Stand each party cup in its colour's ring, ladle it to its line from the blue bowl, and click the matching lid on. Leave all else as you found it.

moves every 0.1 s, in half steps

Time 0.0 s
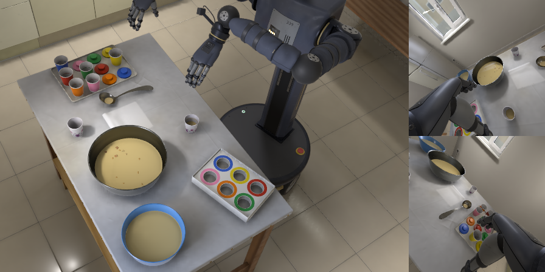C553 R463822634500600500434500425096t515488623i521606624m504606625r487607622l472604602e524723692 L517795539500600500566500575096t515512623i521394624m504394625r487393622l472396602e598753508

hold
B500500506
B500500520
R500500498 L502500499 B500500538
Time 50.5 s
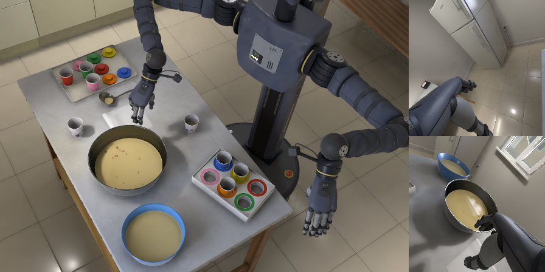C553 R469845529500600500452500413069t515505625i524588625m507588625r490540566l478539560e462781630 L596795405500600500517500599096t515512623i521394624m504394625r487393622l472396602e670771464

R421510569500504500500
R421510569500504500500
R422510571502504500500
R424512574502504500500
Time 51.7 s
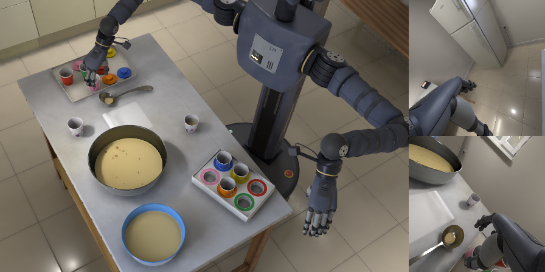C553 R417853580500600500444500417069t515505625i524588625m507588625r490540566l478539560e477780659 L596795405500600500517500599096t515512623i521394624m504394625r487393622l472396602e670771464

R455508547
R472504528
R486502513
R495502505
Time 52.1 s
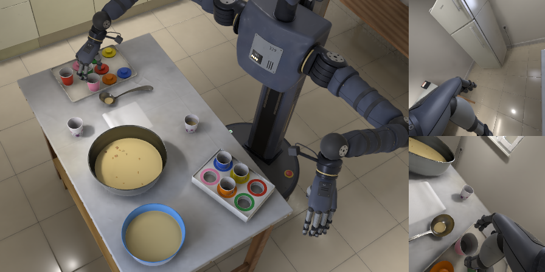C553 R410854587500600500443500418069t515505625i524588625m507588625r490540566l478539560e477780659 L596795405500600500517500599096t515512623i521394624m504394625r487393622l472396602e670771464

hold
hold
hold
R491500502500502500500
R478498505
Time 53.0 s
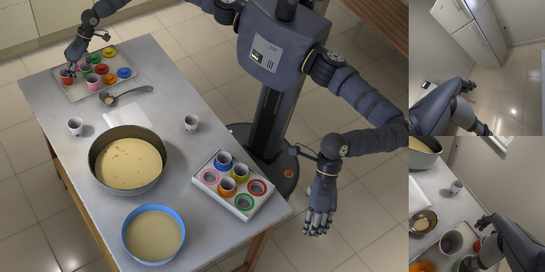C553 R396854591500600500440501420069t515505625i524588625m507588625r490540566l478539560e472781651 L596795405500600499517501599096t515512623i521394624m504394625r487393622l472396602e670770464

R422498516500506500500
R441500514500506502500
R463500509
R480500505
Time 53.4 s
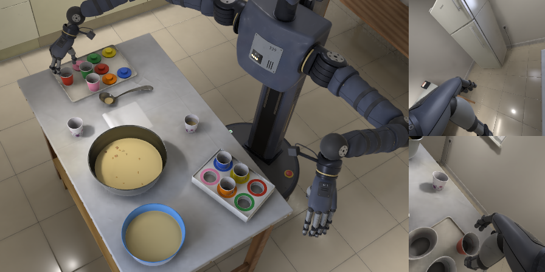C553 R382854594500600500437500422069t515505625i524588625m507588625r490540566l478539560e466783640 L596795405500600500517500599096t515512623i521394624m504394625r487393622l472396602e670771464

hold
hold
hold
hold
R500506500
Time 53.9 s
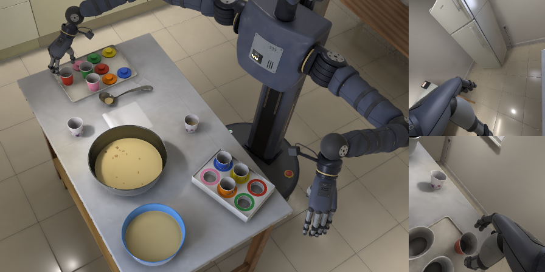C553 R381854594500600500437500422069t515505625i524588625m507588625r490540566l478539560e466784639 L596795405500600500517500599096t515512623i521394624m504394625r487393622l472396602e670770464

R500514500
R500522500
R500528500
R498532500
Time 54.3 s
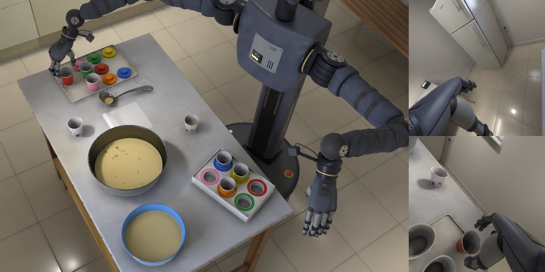C553 R381859594500600500437500422069t515505625i524588625m507588625r490540566l478539560e465786638 L596795405500600500517500599096t515512623i521394624m504394625r487393622l472396602e670770464

R500530500t500502500i500496500m500496500
R500524500t500510500i500488500m500488500
R500516500i500488500
Rt500509500i500495500m500495500
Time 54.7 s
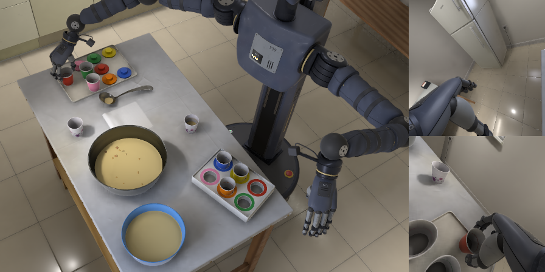C553 R381864594500600500437500422052t515512625i524579625m507579626r490540566l478539560e465788636 L596795405500600500517500599096t515512623i521394624m504394625r487393622l472396602e670770464

Rt500499500i500499500m500499500
Rt501502499i500498499m500497499r500501499l500500498
R500500500t501502499r500500497l501500497
Rt501505499i500496500m500496499
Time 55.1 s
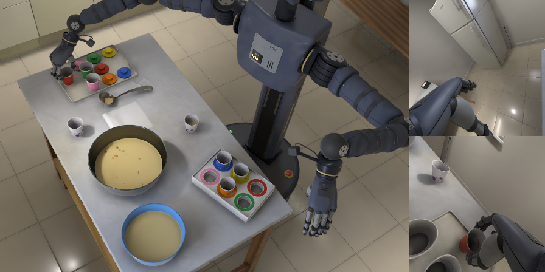C553 R381865594500600500437500422049t515513624i524577625m507576625r490540564l479539558e465788636 L596795405500600500517500599096t515512623i521394624m504394625r487393622l472396602e670770464

Rt500506500m500497500r500500497l501501497
R500498500i500496500m500497500r500500497
R500488500m500496500l500500498
R502476500i499496500r500501498l500501498
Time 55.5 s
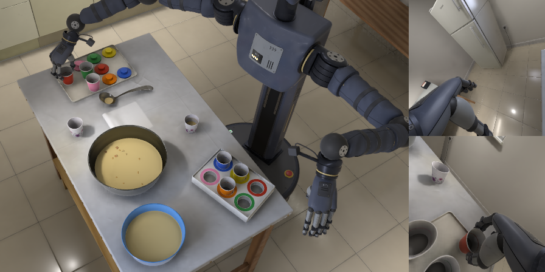C553 R381863594500600501437500422047t515513625i524576625m507575625r491540561l479540555e465788636 L596795405500600500517500599096t515512623i521394624m504394625r487393622l472396602e670770464

R502458500
R500440500
R500430502t500506499r499501499
R502430499e502470517
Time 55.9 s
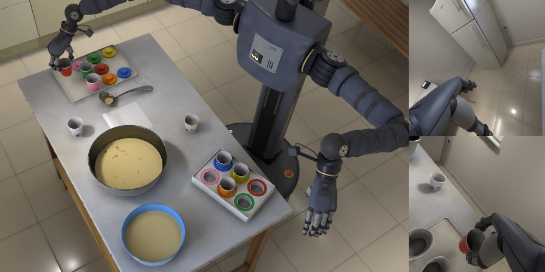C553 R381850594499600500437500422046t515514624i523575626m507574625r490541560l479541554e466783640 L596795405500600500517500599096t515512623i521394624m504394625r487393622l472396602e670770464

R510440492
R520450484
R535466474500498498500
R551478459500494498500
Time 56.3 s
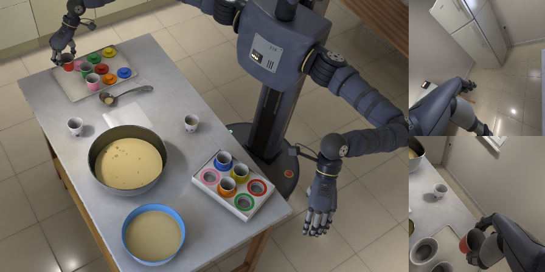C553 R387840589500600501438501422046t515514624i523575626m507574625r490541559l479541554e468779645 L596795405500600500517500599096t515512623i521394624m504394625r487393622l472396602e670770464

R565486446500494500500t500504500m500498499
R575490438500494500500
R582492436500494500500
R582490434498494500500t500505500
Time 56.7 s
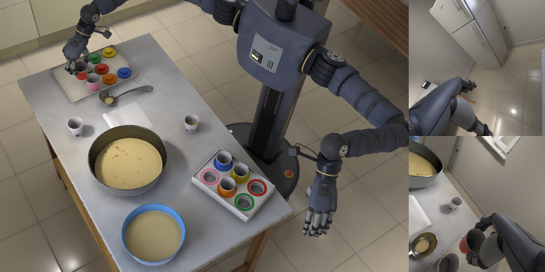C553 R402838577499600501441500419046t515514624i523575626m507574625r490541559l479541554e472778651 L596795405500600500517500599096t515512623i521394624m504394625r487393622l472396602e670770464

R582490436498494500500t500506500
R582492436500494498500
R582492434500494498500
R582492434500494498500t500505500
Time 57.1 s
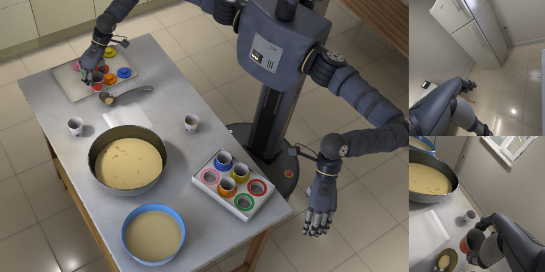C553 R420836562500600501445500416046t515514625i523575626m507574625r490541559l479541554e472778651 L596795405500600500517500599096t515512623i521394624m504394625r487393622l472396602e670770464

R580492435500492500500t500504500
R580490435500492500500i500498499e486490474 Le500500502
R582492436500494498500m500499500e483486469
R580490435498494500500r500500501l500499501
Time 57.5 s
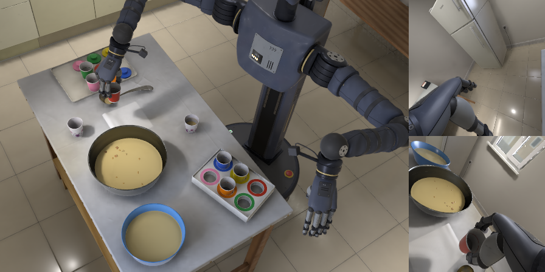C553 R440834545500600501450500413046t514514625i524575625m507574625r490541559l479541554e469776646 L596795405500600500517500599096t515512623i521394624m504394625r487393622l472396602e670770464

R582492436498494500500t500506499m500498500
R582492436500494498500t500507499i500496500m500497500
R584492436500494498500r500501499l501500499
R583494438500494500500
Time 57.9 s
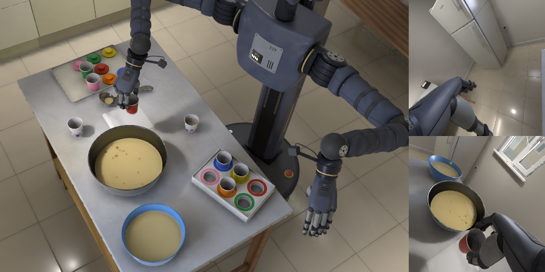C553 R456832533500600500454501411045t514514624i524575625m507574626r490541560l478540555e464775634 L596795405500600500517500599096t515512623i521394624m504394625r487393622l472396602e670770464

R583496440500494500500t501505500e483486430
R585496441500494500500
R587496441500492500500t501504500i500497500r500500501l500500501
R586496443500492500500t501503500i500498500
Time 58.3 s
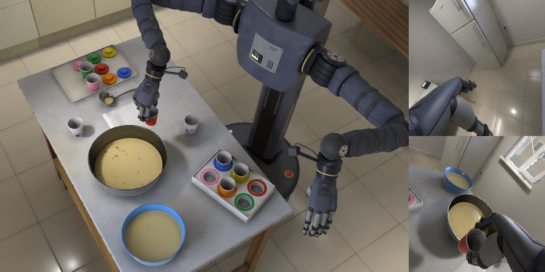C553 R474831519500600501458501409045t515514625i524574626m507574626r490542559l479540554e460773618 L596795405500600500517501599096t515512623i521394624m504394625r487393622l472396602e670770464

R588498444498494500500m500499500r500499502l500500502e497492413
R590500446498494500500t500502500r500499502e505490406
R589500448500494500500r500499502l501499502
R591502449500494500500r500500502
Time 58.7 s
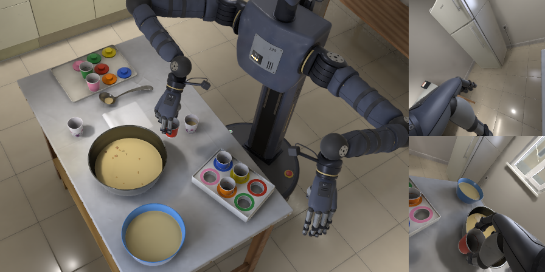C553 R497831505500600500463500407046t515513625i524574626m507574626r490541562l479540556e460772597 L596795405500600500517500599096t515512623i521394624m504394625r487393622l472396602e670771464

R591502451500494500500t500503499
R590506452500494500500t500505499m500498499e528498404
R594506453498494500500r500500499e536498404
R596508456498492500500t501506500l500501499
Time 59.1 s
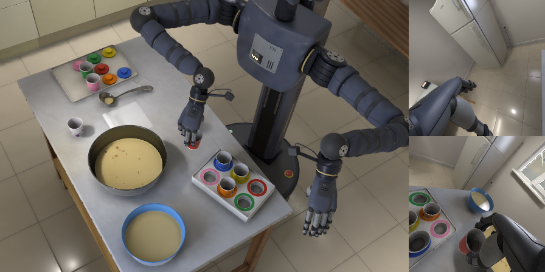C553 R517833494500600500468500405046t515513624i524574626m507574625r490541563l479539557e466772575 L596795405500600500517500599096t515512623i521394624m504394625r487393622l472396602e670770464

R595510460500492500500
R594510462500494500500i499497499r500500499l500501499
R596510462500494500500t500505500r500500499l500500499e557506419
R596512462500494500500e562506425
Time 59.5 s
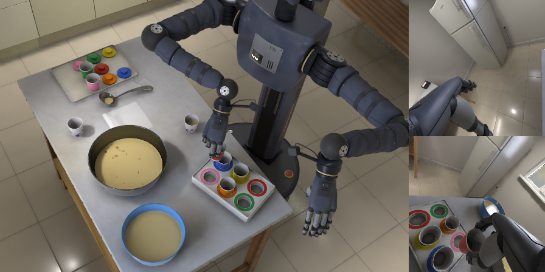C553 R536835485500600501472500404046t515514624i524574625m507574625r490541562l479540556e477774556 L596795405500600500517500599096t515512623i521394624m504394625r487393622l472396602e670770464

R596514464498494500500t500507500e567510428
R597514465498494500500m499497500r500501499l500500499e570512435 Le500494500
R597512465500494500500r500501498e575530440 Le500500500
R595516466500494500500t500506499m500497499e572562450
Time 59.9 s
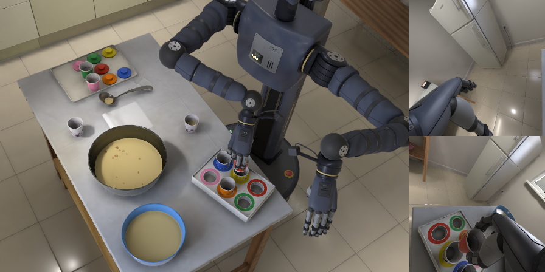C553 R557838477499600501476501403045t515514625i524575625m506574626r490542560l478540555e493778541 L596795405500600500517500599096t515512623i521394624m504394625r487393622l472396602e670770464

R587512466498494500500t500505499m500498499e569572462
R575516471500494500500t500504499e567568471
R554526481r500500501l501500501e554554483
R536540488498498500500t500506500e537548493
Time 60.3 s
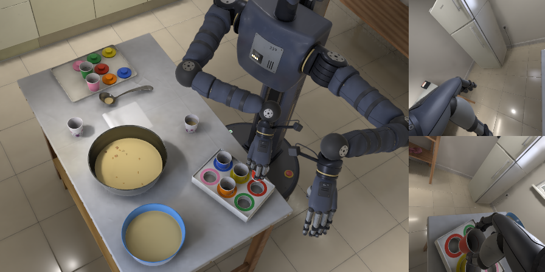C553 R574842470499600501480501402045t515514624i523574625m506574625r490542560l478540554e508792534 L596795404500600500517500599096t515512623i521394624m504394625r487393622l472396602e670770464

R518550494t500507500l501500500e521562505
R507552498r500500499e515572514
R500536500m500497500l500501499e507550514
R500518502
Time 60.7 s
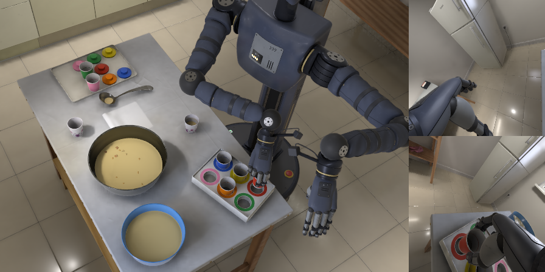C553 R576852469500600500481500402045t514514625i524575625m506574626r490542560l479540554e511805535 L596795404500600500517500599096t515512623i521394624m504394625r487393622l472396602e670770464

R500508500
Rt500505499i500497500m500498499
Rt500504500
Rt500503500i500498500r500500501l500499501
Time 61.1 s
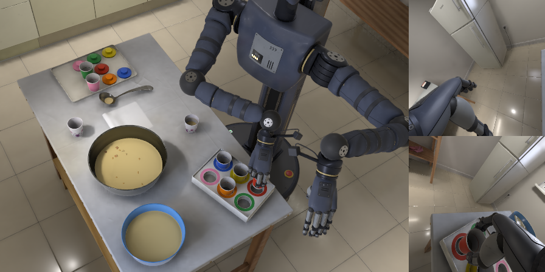C553 R576853469500600500481500402045t514514624i524574625m506574625r490542559l479541554e512805536 L596795404500600500517500599096t515512623i521394624m504394625r487393622l472396602e670770464

hold
Rt501504500i500498500r500499502
R498500501t501507499i500497499r499500500
R498506500t501508499
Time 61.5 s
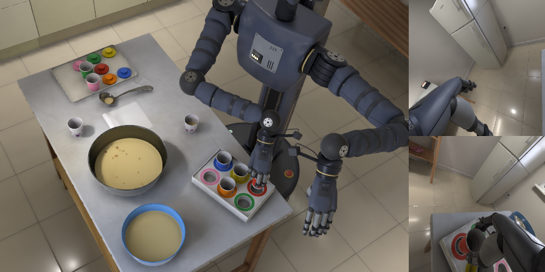C553 R576853469500600500481500402045t515514625i524574625m506574625r490541561l478540555e511805536 L596795405500600500517500599096t515512623i521394624m504394625r487393622l472396602e670770464

R497512497t500508499m500497499l500501499
R497522497t500506500r500500499e502524509
R497530497i499496500e507538514
R498532500r500500499e507532512
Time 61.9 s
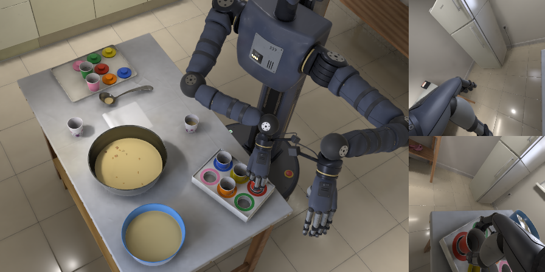C553 R576859468500600500481500402045t514514625i524574625m506574625r490541560l478541554e512810537 L596795404500600500517500599096t515512623i521394624m504394625r487393622l472396602e670770464

R500530500
R500526502
R500516500t500505500i500498500m500498500e504520507
R500508500t500502500i500499500m500499500e504518507
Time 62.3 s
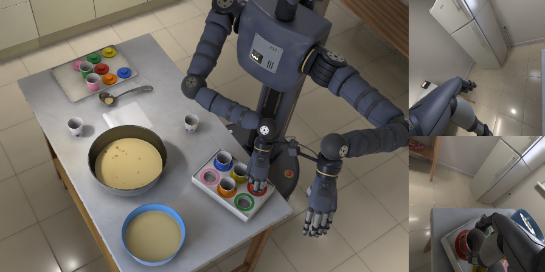C553 R576864468500600500481500402045t514514625i524574625m506574625r490542559l478541554e513814539 L596795405500600500517500599096t515512623i521394624m504394625r487393622l472396602e670770464

Rt500499500i500501500m500501500
Rt500498500i500502500m500502500
Rt500497500i500504500m500504500
Rt500496500i500504500m500505500
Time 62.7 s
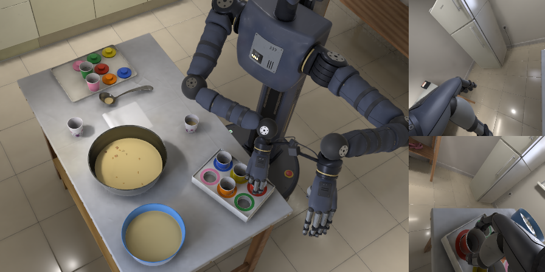C553 R575864468500600500481500402051t514511625i524577626m506577625r490542559l478541554e514815539 L596795405500600500517500599096t515512623i521394624m504394625r487393622l472396602e670770464

Rt500491500i500512500m500512500r500500502l500499502
Rt501494500r500501503l501499504
Rm500508500r500500504
Rr500500502l501499503
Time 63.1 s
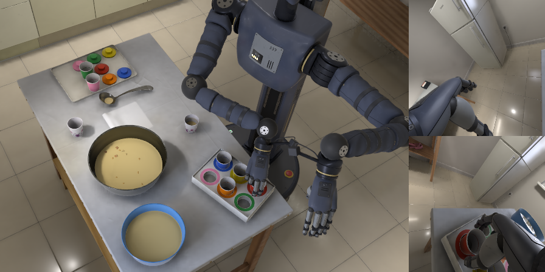C553 R575864468500600500481500402068t515505625i524588626m506588625r490542563l479540557e514815539 L596795405500600500517500599096t515512623i521394624m504394625r487393622l472396602e670770464

Rr500500502l500500502
Rr500500502
Rl500500501
Rr500499501
hold
R500498500r500499501
R500488500r500499501
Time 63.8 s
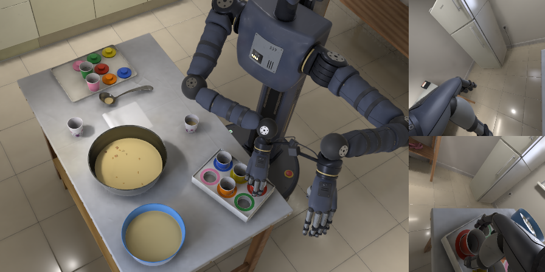C553 R575863468500600500481500402069t515505625i524588626m506588625r490541566l478539559e514815539 L596795405500600500517500599096t515512623i521394624m504394625r487393622l472396602e670770464

R500476502
R495460503
R486448507
R469456515500502500500
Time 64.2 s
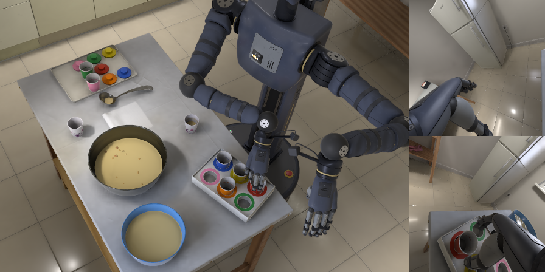C553 R574854470500600500481500402069t515505625i524588626m506588625r490540566l478539559e511812539 L596795404500600500517500599096t515512623i521394624m504394625r487393622l472396602e670770464

R451468523500504500500e453486515
R428480532502504499500e435490529
R412486538502506499500e423496543
R405490542500506500500e421496552
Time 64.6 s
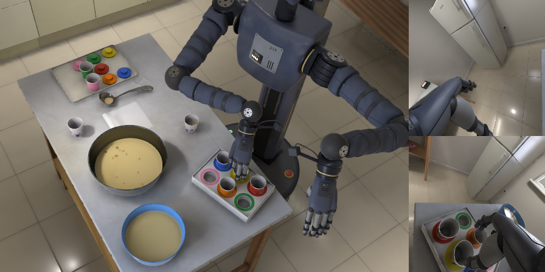C553 R557850477500600500477500403069t515505625i524588626m506588625r490540566l478539559e498810545 L596795404500600500517500599096t515512623i521394624m504394625r487393622l472396602e670770464

R404490544500506500500e423494559
R404488544500506500500e426492566
R404490546502506500500e431490569
R402490546502506500500e434488574
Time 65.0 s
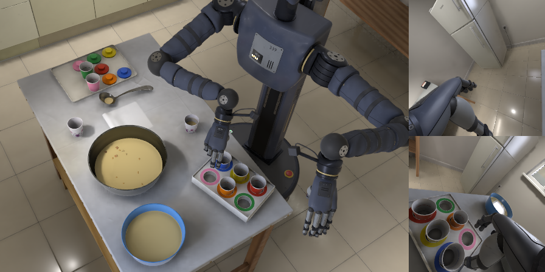C553 R538848486500600500473500404069t515505625i524588626m506588625r490540566l478539559e481809560 L596795405500600500517500599096t515512623i521394624m504394625r487393622l472396602e670770464

R403488544500506500500e439486578
R404490544500506500500e447484581
R406490547500506500500e452482587
R407494551502506500500e457482590
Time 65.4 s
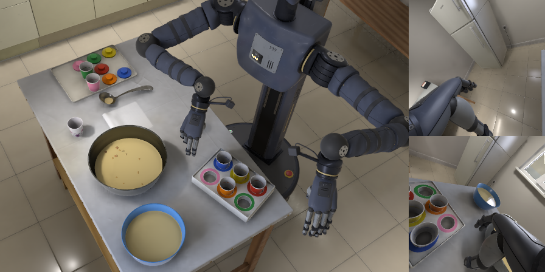C553 R514845499500600500468500405069t515505625i524588626m506588625r490540566l478539559e469805580 L596795405500600500517500599096t515512623i521394624m504394625r487393622l472396602e670770464

R407494551502506500500e465482592
R408496553500506500500e472480596
R408498555500506500500e477476599
R409498558500506500500e484472597
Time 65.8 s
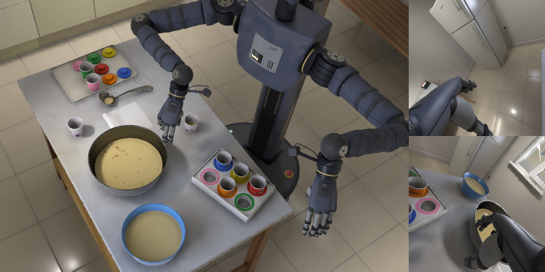C553 R494844511500600500463500407069t515505625i524588626m506588625r490540566l478539559e463801602 L596795405500600500517500599096t515512623i521394624m504394625r487393622l472396602e670770464

R411500558500508500500
R413502561500508500500
R414504563500506500500
R414504563502506500500
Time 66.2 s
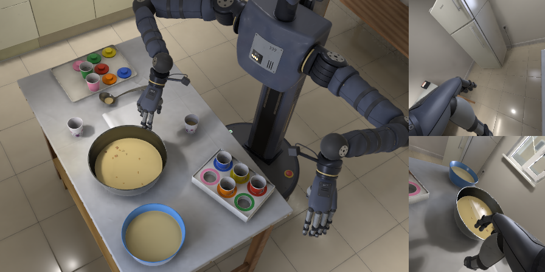C553 R475845525500600500459500409069t515505625i524588626m506588625r490540566l478539559e463795623 L596795405500600500517500599096t515512623i521394624m504394625r487393622l472396602e670770464

R416504565502506500500
R418506566500506500500
R419508568500506500500
R419510570500506500500
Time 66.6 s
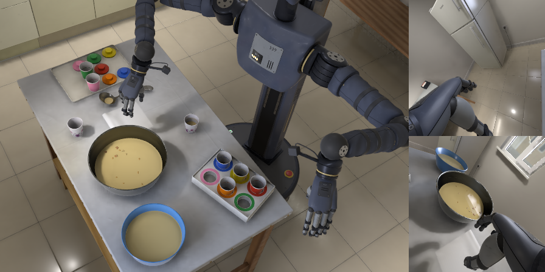C553 R459846538500600500455501411069t515505625i524588626m506588625r490540566l478539559e467789640 L596795405500600500517500599096t515512623i521394624m504394625r487393622l472396602e670770464

R420510571500506500500
R422510571500508500500
R424512572500508500500
R424512572500506500500
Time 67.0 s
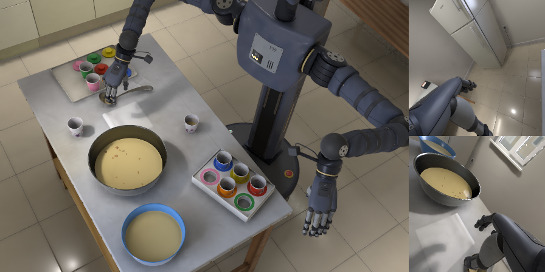C553 R440849557500600500450500414069t515505625i524588626m506588625r490540566l478539559e473784652 L596795405500600500517500599096t515512623i521394624m504394625r487393622l472396602e670770464

R424514574500506500500
R426514574500506500500
R426514574500506500500
R426512574500506502500
